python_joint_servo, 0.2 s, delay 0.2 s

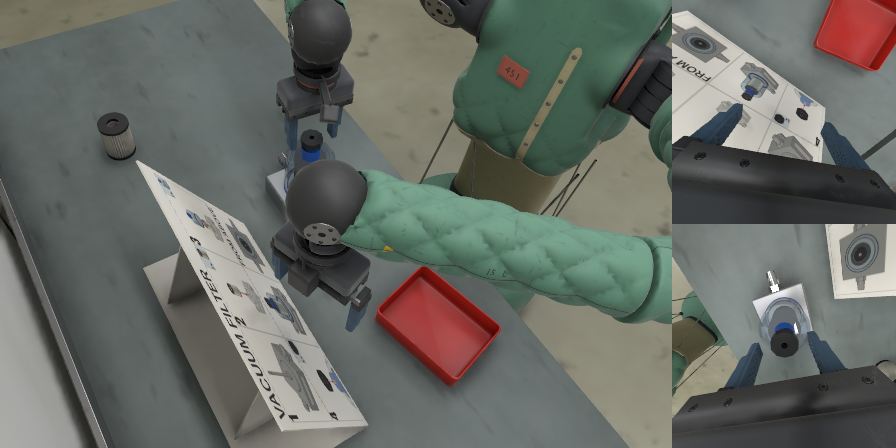R joints -25 142 35 123 130 -66 167, 606 -216 181, 0 0 -100, 90 -44 0, 64. L joints 107 21 -91 81 105 -98 61, 847 -18 207, 0 0 -100, 0 100 0, 110. Torso joints 443. Camera 1153 170 897, -49 -28 -82, -60 79 9
right.servo_j([-0.434, 2.477, 0.606, 2.144, 2.264, -1.145, 2.923])
right.gripper.move(0.064)
left.servo_j([1.870, 0.359, -1.581, 1.410, 1.827, -1.705, 1.066])
left.gripper.move(0.110)
torso.move(0.443)

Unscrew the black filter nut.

right.servo_j([-0.440, 2.479, 0.601, 2.150, 2.255, -1.132, 2.927])
right.gripper.move(0.060)
left.servo_j([1.871, 0.360, -1.581, 1.411, 1.827, -1.705, 1.067])
